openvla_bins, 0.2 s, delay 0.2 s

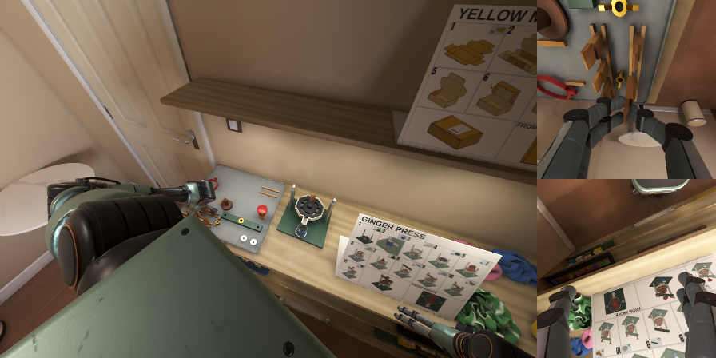R 447 435 510, 17 51 85, -75 -49 44, 126, tips 0 -75 146, 12 74 147, -12 74 147. L -341 137 852, -46 38 80, -41 71 -57, 0, tips 0 9 145, 12 -8 146, -12 -8 146. Base. Head 41 48. Camera 1705, 0 -67 -74

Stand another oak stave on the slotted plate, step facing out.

128 128 128 128 128 128 255 128 128 128 128 128 128 128 128 128 157 106 134 126 146 148 1 128 128 128 128 128 128 128 128 128 128 128 128 128 128
